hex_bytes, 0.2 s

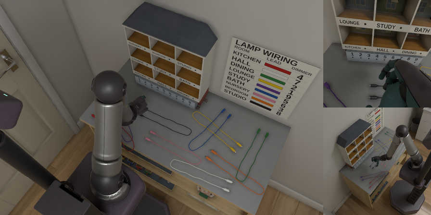R -195 1191 748, -33 87 36, 74 0 68, 38, tips 15 7 120, 16 78 110, 6 44 75, -10 40 67, -21 39 60. Base. Camera 1327, -4 85 52, 100 5 0

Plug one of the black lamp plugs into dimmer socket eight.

6E19459329408055DDBD581085879A80C78080A800800800800800800800800800800800800
